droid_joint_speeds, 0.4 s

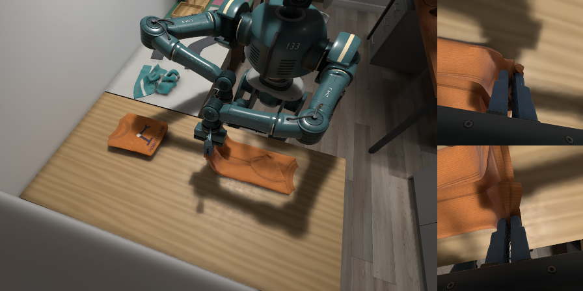R joints 102 32 -111 131 -107 73 -90, 354 -84 920, 25 3 -97, 21 -98 3, 4. L joints 88 3 -95 83 -105 84 93, 484 -56 918, 24 3 -97, 21 -98 2, 7. Torso joints 386. Base. Camera 816 183 1673, -43 -25 -87, -52 86 1

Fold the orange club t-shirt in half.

[0.08, -0.39, 0.22, -0.18, 0.35, 0.18, 0.12, 0.96, 0.08, 0.37, 0.11, 0.38, 0.12, 0.06, -0.01, 0.95, 0.001, 0.000, 0.000, 0.000]
